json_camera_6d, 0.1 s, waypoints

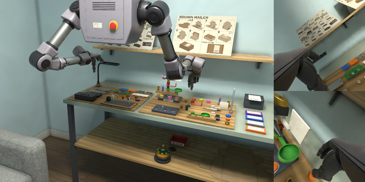R 397 -30 1727, -2 95 30, 5 -30 95, 41, tips 15 19 124, 23 75 125, 5 75 125, -11 40 66, -27 38 60. L -283 -185 1708, 18 69 71, -35 71 -61, 96, tips 15 12 123, 26 -105 124, 5 -106 125, -16 -106 122, -40 -102 103. Base. Camera 1377, 2 -95 -30
{"right": {"position": [0.397, -0.030, 1.727], "rotation": [-0.999, -0.038, 0.040, 0.049, -0.301, 0.952], "gripper": 0.041, "thumb": [0.015, 0.019, 0.124], "index": [0.023, 0.075, 0.125], "middle": [0.005, 0.075, 0.125], "ring": [-0.011, 0.040, 0.066], "little": [-0.027, 0.038, 0.060]}, "left": {"position": [-0.283, -0.185, 1.708], "rotation": [0.920, 0.140, -0.365, -0.350, 0.713, -0.608], "gripper": 0.096, "thumb": [0.015, 0.012, 0.123], "index": [0.026, -0.105, 0.124], "middle": [0.005, -0.106, 0.125], "ring": [-0.016, -0.106, 0.122], "little": [-0.040, -0.102, 0.103]}, "base": [0.000, 0.000, 0.000]}

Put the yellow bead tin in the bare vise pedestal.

{"right": {"position": [0.458, 0.015, 1.712], "rotation": [-0.999, -0.031, 0.042, 0.049, -0.300, 0.953], "gripper": 0.041, "thumb": [0.015, 0.019, 0.124], "index": [0.023, 0.075, 0.125], "middle": [0.005, 0.075, 0.125], "ring": [-0.011, 0.040, 0.066], "little": [-0.027, 0.038, 0.060]}, "left": {"position": [-0.283, -0.186, 1.709], "rotation": [0.919, 0.148, -0.366, -0.355, 0.714, -0.603], "gripper": 0.096, "thumb": [0.015, 0.012, 0.123], "index": [0.026, -0.105, 0.124], "middle": [0.005, -0.106, 0.125], "ring": [-0.016, -0.106, 0.122], "little": [-0.040, -0.102, 0.103]}, "base": [0.000, 0.000, 0.000]}
